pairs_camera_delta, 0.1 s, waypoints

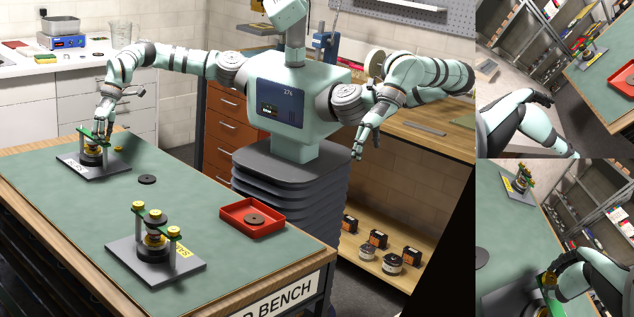R -388 -63 1681, -7 91 41, -39 35 -85, 20, tips 12 24 104, 21 56 105, 5 56 104. L 297 -21 1326, -7 92 40, 64 -26 72, 81, tips 13 10 103, 18 -89 104, 3 -90 105. Camera 767, 7 -92 -40

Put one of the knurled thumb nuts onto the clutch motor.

R: position x=-1 y=+1 z=+0 rotation rx=-2.2 ry=+25.0 rz=+10.8 grip=-15 thumb thumb_x=+1 thumb_y=+13 thumb_z=-3 index index_x=-2 index_y=-5 index_z=-2 middle middle_x=+0 middle_y=-4 middle_z=-1 | L: position x=-1 y=+1 z=-1 rotation rx=+0.0 ry=+0.1 rz=+0.0
